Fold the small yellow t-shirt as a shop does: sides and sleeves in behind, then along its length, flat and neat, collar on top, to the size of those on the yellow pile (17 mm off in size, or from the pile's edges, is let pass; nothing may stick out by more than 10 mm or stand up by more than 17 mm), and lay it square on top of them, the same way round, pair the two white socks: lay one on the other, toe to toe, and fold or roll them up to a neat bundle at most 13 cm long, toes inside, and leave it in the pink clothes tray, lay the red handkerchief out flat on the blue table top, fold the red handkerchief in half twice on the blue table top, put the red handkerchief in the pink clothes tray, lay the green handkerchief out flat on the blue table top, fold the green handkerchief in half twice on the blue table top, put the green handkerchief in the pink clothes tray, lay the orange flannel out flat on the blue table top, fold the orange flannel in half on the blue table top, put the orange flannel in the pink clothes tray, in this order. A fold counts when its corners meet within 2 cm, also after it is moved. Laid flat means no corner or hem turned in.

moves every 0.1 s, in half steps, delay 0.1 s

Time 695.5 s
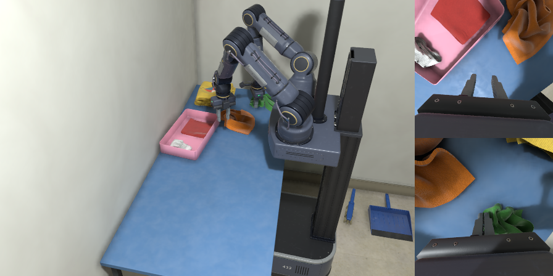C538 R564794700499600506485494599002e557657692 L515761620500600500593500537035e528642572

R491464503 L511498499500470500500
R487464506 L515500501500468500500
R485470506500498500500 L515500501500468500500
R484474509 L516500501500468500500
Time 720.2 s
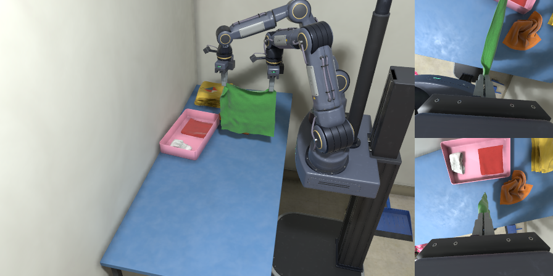C538 R516712617500600500540500592002e591631622 L567712603500600500510500599001e587624533

hold
hold
hold
hold
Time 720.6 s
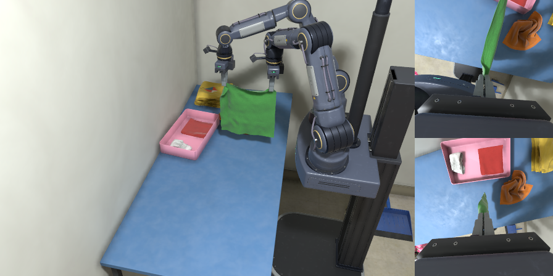C538 R516712617500600500540500592002e591631622 L567712603500600500510500599001e587624533

hold
hold
hold
hold
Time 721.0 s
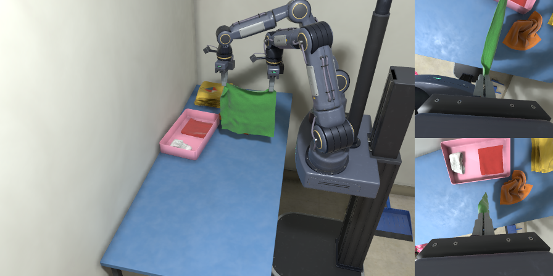C538 R516712617500600500540500592002e591631622 L567712603500600500510500599001e587624533

hold
hold
hold
hold
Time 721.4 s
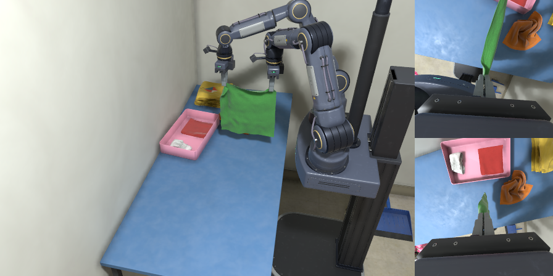C538 R516712617500600500540500592002e591631622 L567712603500600500510500599001e587624533

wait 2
R500500487 L500500487
R498502474 L496502473500502500500
R493504458500498500500 L491502457
R490504448 L489504446500502500500
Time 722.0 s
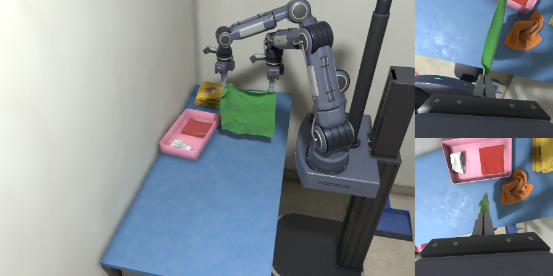C538 R515712614500600500540500592002e590631620 L566713600500600500511500599001e587623530

R487506439500496500500 L488506437500504500500
R486508434 L487506432500504500500
R486508434500498500500 L487506432500504500500
R486506434500498500500 L487508432500504500500
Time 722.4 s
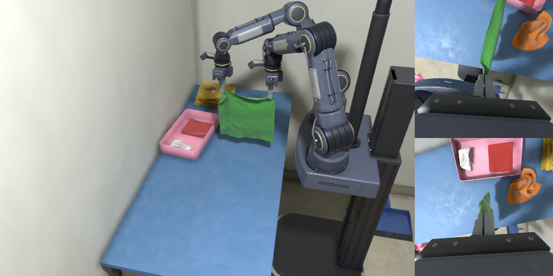C538 R512714601500600500538500592002e585633614 L563714587500600500514500599001e586620519

R487508432499496502500 L485508432500504500500
R487508432499496502500 L485508432500504500500
R487508432 L485508432498506499500
R486508434500498500500 L485508432
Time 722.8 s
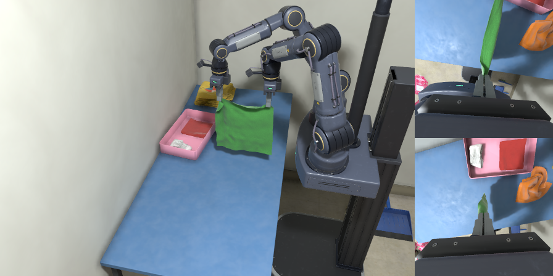C538 R509716587500600500536500593002e580635607 L560716573500600501517499599001e586619508

R486510434500496500500 L485508432500504500500
R484510434 L487508432
R486508434 L486508434
R486510434 L486510434499502502500
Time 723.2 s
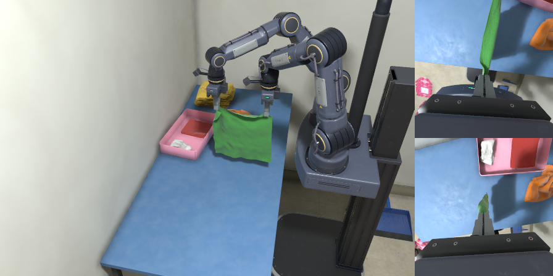C538 R505718573500600500535500594002e575639599 L556718558500600501520499598001e588618498

R486510434500498500500 L486510436
R486510434 L486510434
R484510434499498502500 L486510434
R486510436 L486510436498502499500
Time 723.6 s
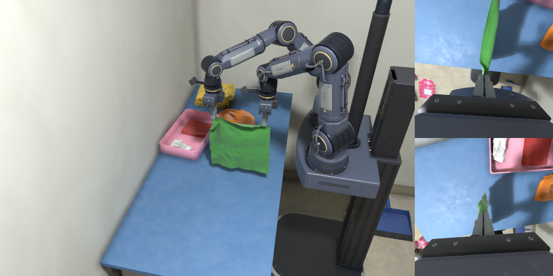C538 R501720559500600500534500594002e570645590 L552720544500600501521499598001e590619489

R486510436 L486510436
R486510436498498499500 L486510436
R487510439 L487510439
R487510445500498500500 L489510446500502500500
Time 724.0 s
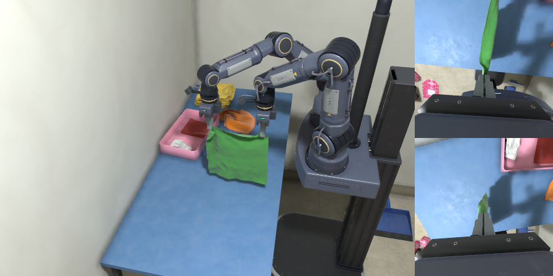C538 R497723543500600500533500594002e566653580 L548723529500600500522500598001e593620482

R491508457 L491508457
R494504473 L495504471
R498500487 L498500487
hold
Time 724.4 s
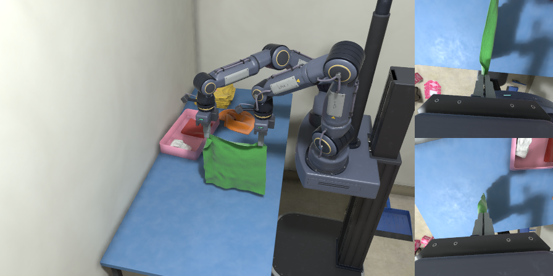C538 R495725536500600500532500595002e564660574 L547725522500600500523499597001e594620480

hold
hold
hold
hold
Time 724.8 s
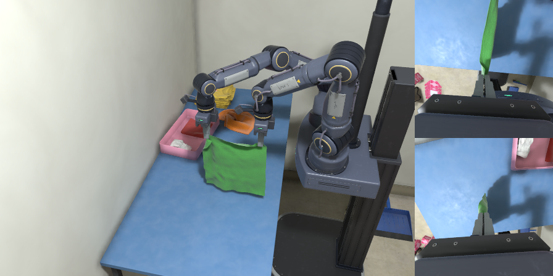C538 R495725536500600500533500595002e564660574 L547725522500600500523500597001e594620480

R503498505 L503500505
hold
hold
hold
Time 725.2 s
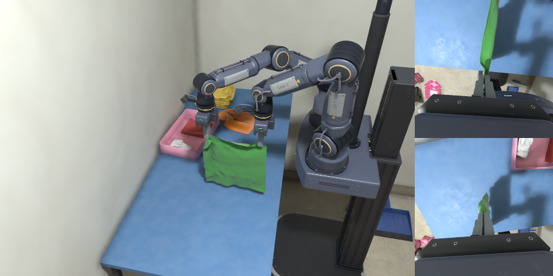C538 R495725537500600500533500595002e564660575 L546725522500600500523500597001e594620480

R504498501 L504498501
hold
hold
hold
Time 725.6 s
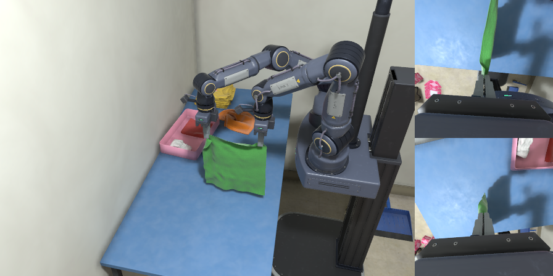C538 R495725536500600500533500595002e564659575 L547725522500600500523500597001e594620480

hold
R506502508 L504502508
R507506517 L507508517
R509512528 L509512528
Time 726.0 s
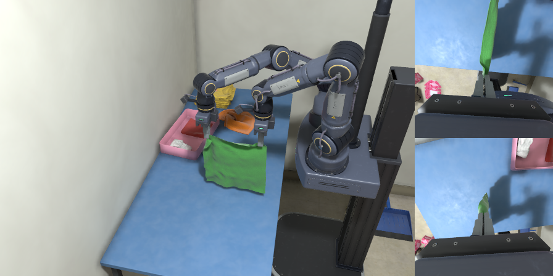C538 R496725538500600500533500595002e564658576 L547726523500600500523500597001e593620481

R513516536 L511516535
R514518541 L514520541
R514520545 L515520543
R514520545 L517520544
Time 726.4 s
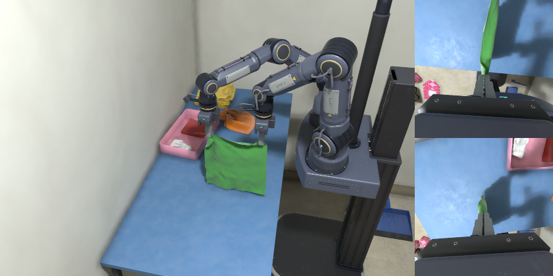C538 R498729545500600500533500595002e566653582 L549729530500600500523500597001e588619488

R515518543 L515520543
R515520543 L514522545499500502500
R513522542497498501500 L512522544497500501500
R513524542495500503500 L513524542496500501500
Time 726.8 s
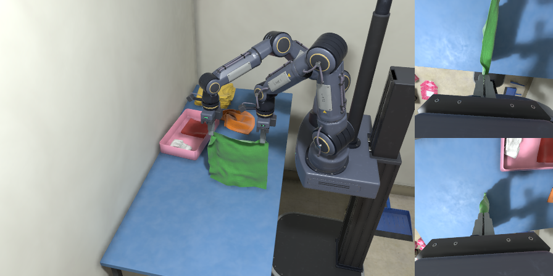C538 R500734554500600500532500595002e567649589 L552734539500600499523501597001e584619497

R514524541495500503500 L514524541496500501500
R514526539495500503500 L514526539495500503500
R513528538495500503500 L513528536495500503500
R511530535493500502500 L511528535495500503500
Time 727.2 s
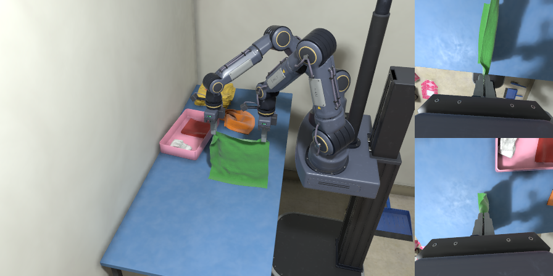C538 R503740562498600496532505595002e568647596 L554740548499600495523505597001e580621510

R511530535493500502500 L511530535495500503500e492512569
R511530535493500502500 L511532535493500502500e493516570
R512532534493498502500 L512532534493500502500e492520567
R513534532493498502500 L512534534493500502500
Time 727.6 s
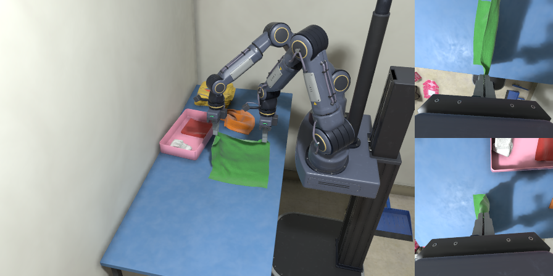C538 R505746570497600491532510594002e568647603 L556747555498600490522510597001e578624524

R511532531494500504500 L511534531493500502500
R510532533494500504500 L511534531493500502500
R510534533493500502500 L511534531493500502500
R511534531493500502500 L510534533493500502500
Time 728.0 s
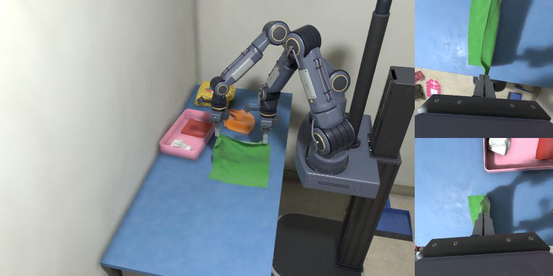C538 R507754577495599486531515594002e568648610 L558754562496599485522515596001e578629537

R513534532493500502500 L511534531493500502500
R513532532493500502500 L513534532493500502500
R511534531492500504500 L513532532493500502500
R509534530492500504500 L511532531493500502500
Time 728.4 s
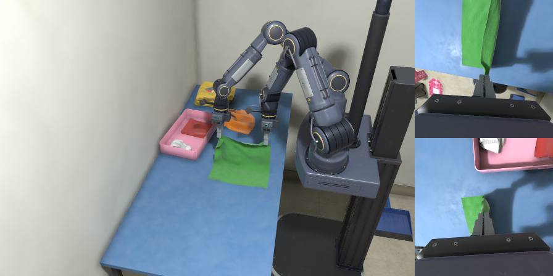C538 R509761584494598481531520593002e567651617 L560762569495598480522521595001e579636549

R511534531493500502500 L511534531493500502500
R511532531493500502500 L511534531493500502500
R513534532492500504500 L511534531493500502500
R511532531492500504500 L511532531493500502500
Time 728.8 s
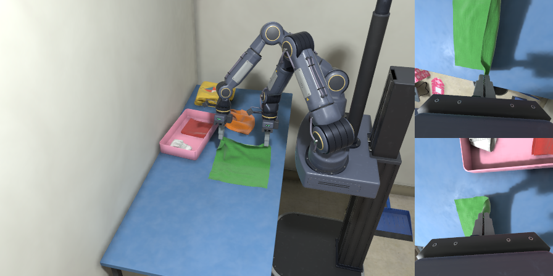C538 R511770591491596475531527591002e566656625 L562770577494596474522527594001e580644559

R510534533493500502500 L510534533493500502500
R510534533493500502500 L510534533493500502500
R510532533492500504500 L511532531493500502500
R513530532492500504500 L511530531493500502500
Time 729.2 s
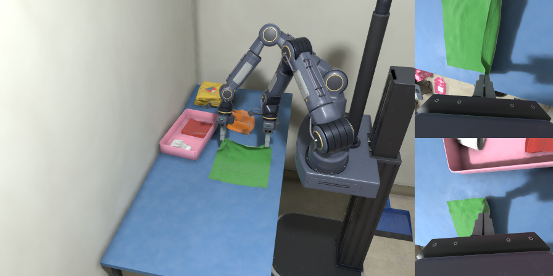C538 R513776598490595470531531590002e567661634 L564776583493595469521532592001e582653568

R511530531493500502500 L511530531493500502500
R512532534493500502500 L510532533493500502500
R510530533492500504500 L510532533493500502500
R510530533492500504500 L512530534493500502500
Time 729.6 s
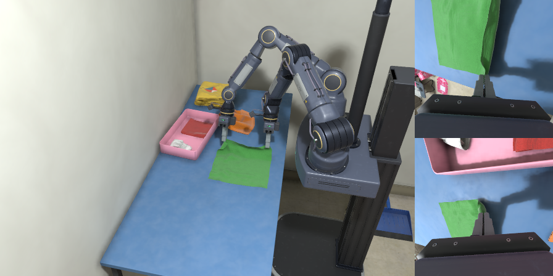C538 R515783605488593465530537588002e569668644 L566783591492593464521537591001e584663575

R510530533493500502500 L513530532495500503500
R509528530493500502500 L509530528495500503500
R509526524495500503500 L508528526495500503500
R508522520497500503500 L506522519496500501500
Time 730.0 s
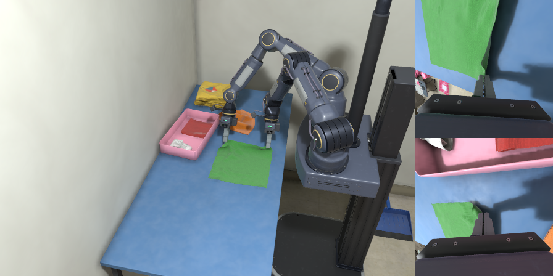C538 R517790612487591460529542586002e572676652 L568790598490591460520542589001e587673580

R506516513497500501500 L506514513
R503506505 L503506505
L502502501
hold
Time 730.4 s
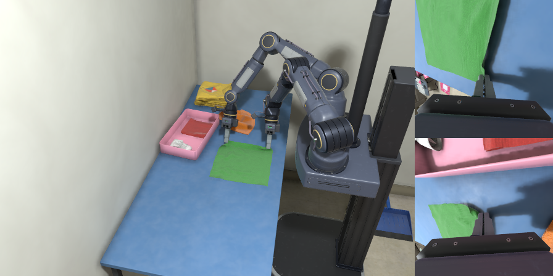C538 R518793615486590459529544585002e573678654 L569793600490590458520543588001e587676581

hold
L501498498
hold
R501498496 L499498496497500501500
hold
R499498496
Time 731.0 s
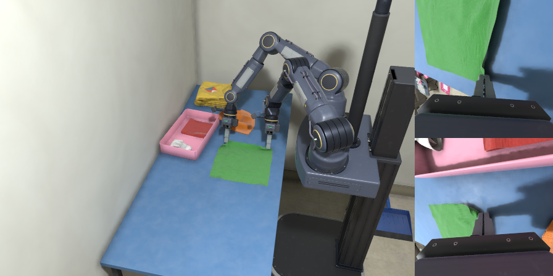C538 R518793615486590459529543585002e572678654 L569793600490590457520544588001e587676581

hold
hold
hold
R502502501
R503504503500500500510
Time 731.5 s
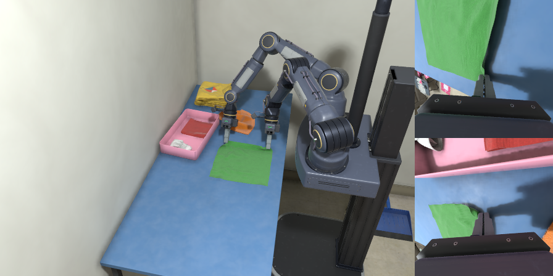C538 R518793615486590459529543585002e572678654 L569793600490590457520544588001e587676581

R503504509
R504502514500500500523
R506498515504502499500e506500506
R506496515509504497524
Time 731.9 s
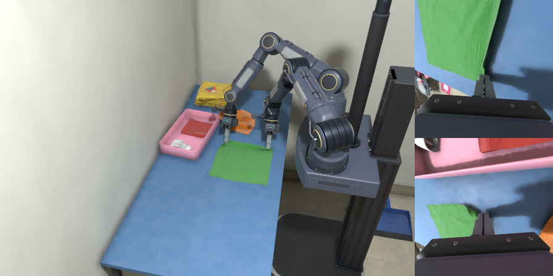C538 R518794617486591460530542586013e573679655 L569793600490590457520544588001e587676581

R504492512516506495500
R504488508522508492500
R503484503520510492500
R502482501515514492496
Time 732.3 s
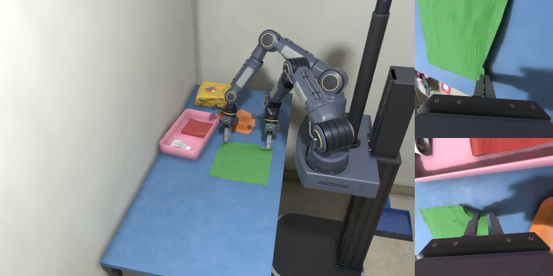C538 R519792620489596473536530588026e569671647 L569793600490590457520544588001e587676581

R503484499513516494500 L501498498
R504484495513516494493
R503482491513516494500
R504482487513516494497
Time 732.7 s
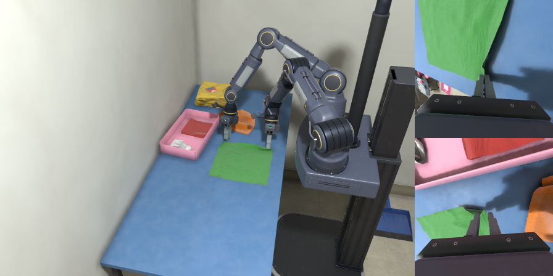C538 R519788619491598483548520586019e567665637 L569793600490590457520544588001e587676581

R503482484511514493500
R503482484510514495500
R503486486508512496500
R503490491505508497500
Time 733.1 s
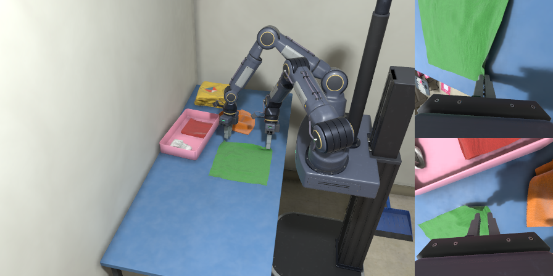C538 R520785616493599490557512581016e565660627 L569793600490590457520544588001e587676581

R502494494503504497500
hold
hold
hold
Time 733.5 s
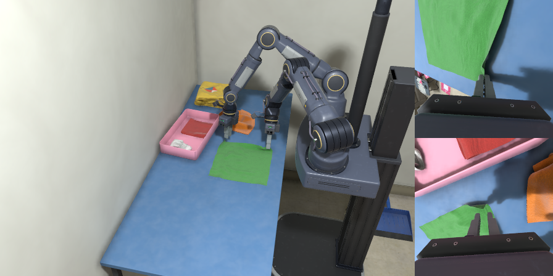C538 R520785616494600492559510580016e564659625 L569793600490590457520544588001e587676581

R502502494502504501500 L501500498
R502506488503508499497 L501502498
R501510484506514496500 L501502498
R501512484506518494500 L500502500
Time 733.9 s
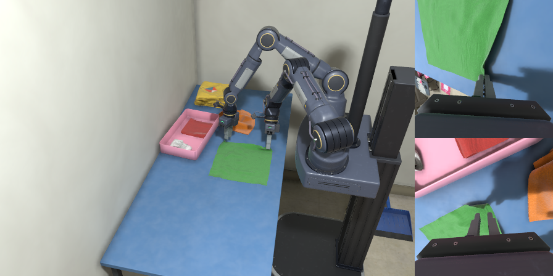C538 R520786614495600494563508577016e562660621 L569793600490590457520544588001e587677581

R500508487503514497500 L500502500e484504497
Le471502492
R501500498502502501500 Le469502492
R502506494503510497500 L502500501
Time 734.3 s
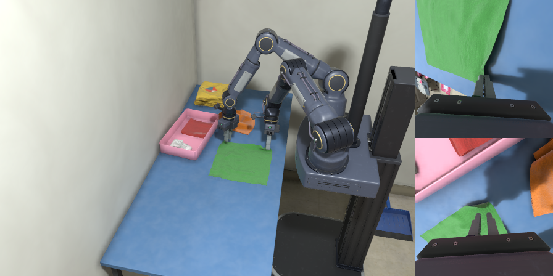C538 R520787613497600496569505573013e561661618 L568794600490590457520544588001e583677580

R501514490506518494500 L502500501
R501512492506514496500 L502500501e485504495
R502504494503506499500 Le473504491
R501498498 L500500500500500500510e470506490
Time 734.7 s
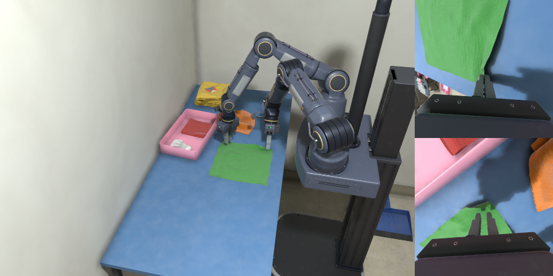C538 R520790612499600499575501566013e559663613 L569794601490590457520544588001e580678579

R501508498500502500500 L501498503e485504495
R498520499503506499500 L504498508500500500523e500504500
R497522501 L506498513504500499500e508500503
R496516501 L506498513507500498500
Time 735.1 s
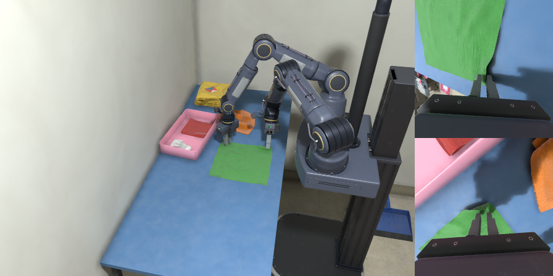C538 R519793612500600500577500564013e557666612 L569794602490590457520544588023e579679579

R492510506 L506502519518500496500
R489504513 L504504512525500494500
R489498520 L507502511532500494500
R488498523 L508500509532500494500
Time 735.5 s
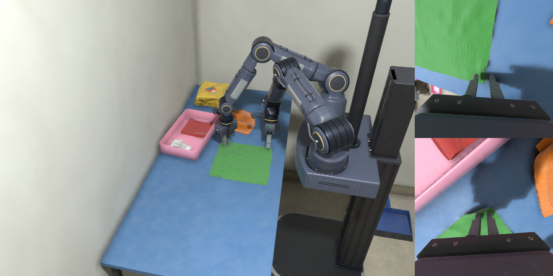C538 R517795615500600500577500564013e557668614 L570794605494596473522527594024e576673576

R488498523 L508498509525500496500
R486498523 L508498509514500496500
R487498525 L509498511507500498500
R485498525500500500503 L508498513503500499503
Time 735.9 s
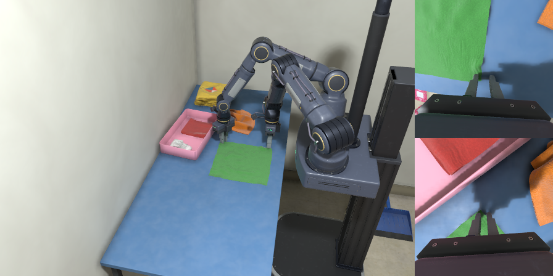C538 R514795620500600500577500564013e557670617 L571794608497599485522515596024e574670574

R489496520500496500500 L507498511
R495492515500490500509 L506496506500500500505
R499484510500482500500 L505486504
R500474506500476500505 L506476502
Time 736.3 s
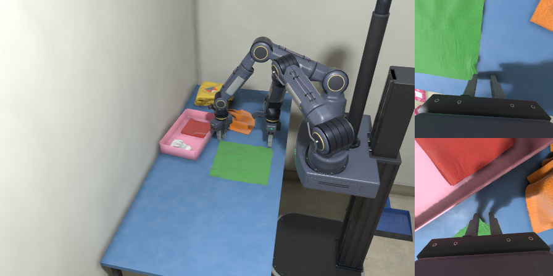C538 R512793624500600500572500569022e557670621 L573793610497599485522515596029e575670575

R501468503500472500500 L504472499503500499500
R502470501500470500504 L503474497503500497504
R503472497500470500500 L502474494506500494500
R506474496502472501503 L501474492507500492500
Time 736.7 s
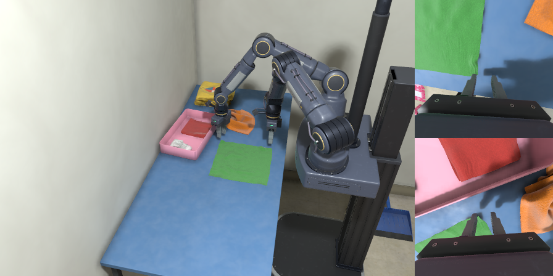C538 R512787625500600500556500583031e560666623 L573788610499599488523512597033e574665572

R508476494500474500500 L498474489508500490500
R508478494500474500500 L496478486505498491500
R510482495500480500500 L498482489504498493500
R508486494500486500500 L499486491504500495503
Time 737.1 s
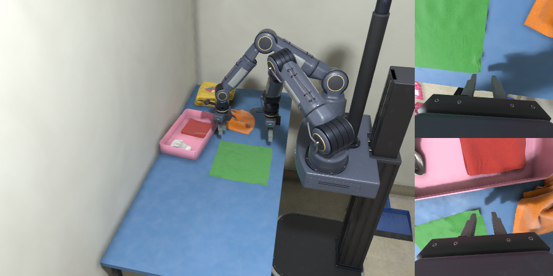C538 R514783624500600500540500592034e562662624 L572783608505600492522506597033e568661567

hold
R503498497500498500503
hold
hold
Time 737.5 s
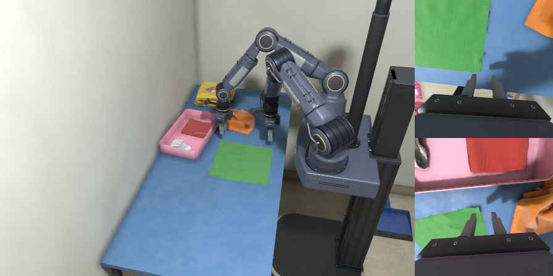C538 R514782624500600500537500593034e563662625 L572782607507600493523505597036e567660566

L501498496
hold
L501498498
hold
R501498498
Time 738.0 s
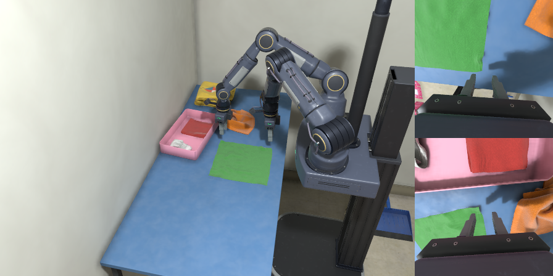C538 R514782624500600500537500593037e563662625 L572782607507600493523505597036e567660565

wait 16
R501502496500498500500 L499504496
R501508492500496500500 L497510495503502499500
R500518487500492500500 L494518492503504497500
R500524487499490502500 L495522490503506497500
